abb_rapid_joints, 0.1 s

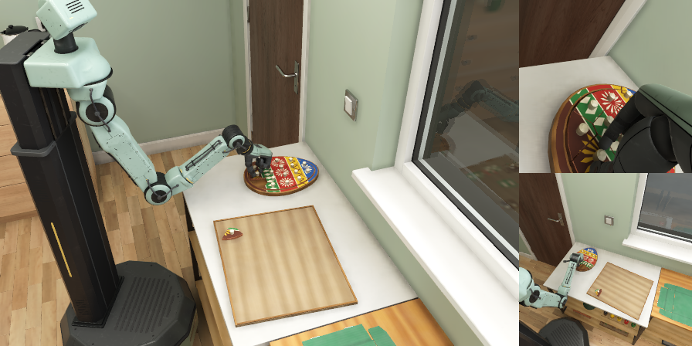R joints -25 15 110 13 -89 -17, 555 288 791, 0 0 -100, 69 72 0, 9, tips 19 36 148, 21 74 150, 8 54 76, -14 52 68. Torso joints 530. Base. Camera 762 -1345 2025, -10 79 -60, 99 11 -2
MoveAbsJ [-24.8,14.7,109.5,12.6,-89.0,-17.4], vmax, fine, tool0;
g_MoveTo 8.8;
Set_thumb [19.2,36.2,148.2];
Set_index [20.9,74.4,150.1];
Set_middle [8.5,53.7,75.7];
Set_ring [-14.2,51.7,67.7];
Set_torso [529.5];
Set_base [0.0,0.0,0.0];

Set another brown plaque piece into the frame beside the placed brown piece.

MoveAbsJ [-24.8,15.4,110.4,12.6,-90.6,-17.1], vmax, fine, tool0;
g_MoveTo 8.0;
Set_thumb [19.2,36.8,148.2];
Set_index [20.5,74.9,150.2];
Set_middle [8.4,53.2,76.4];
Set_ring [-14.2,51.8,67.7];
